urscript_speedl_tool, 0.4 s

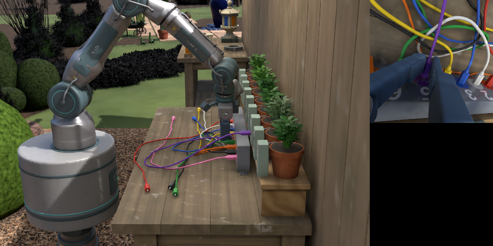R 125 565 1555, 1 97 22, 5 -22 97, 12. Base. Camera 610, -1 31 95, 100 3 0

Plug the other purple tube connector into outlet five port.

speedl(in_tool([-0.032, 0.000, -0.001, 0.01, 0.00, 0.00]), a=5)
rq_move(255)
set_base([-0.001, 0.000, 0.001])
